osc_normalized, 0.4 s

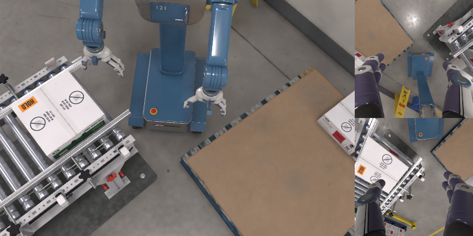R 483 -220 1207, -1 0 -100, 5 100 0, 123, tips 0 -71 146, 12 69 147, -12 69 147. L 584 168 1153, 3 -3 -100, -4 -100 3, 123, tips 0 71 146, 12 -69 147, -12 -69 147. Camera 1119 73 2308, -39 0 -92, -8 100 3

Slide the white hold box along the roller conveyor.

[0.143, -0.481, -0.193, -0.002, 0.002, -0.365, -0.47, 0.000, 0.036, 0.001, 0.000, -0.071, 0.001, 0.000, -0.071, 0.001, -0.133, -0.220, -0.265, -0.257, -0.222, -0.287, -0.46, 0.000, -0.039, 0.002, 0.000, 0.074, 0.002, 0.000, 0.074, 0.002]
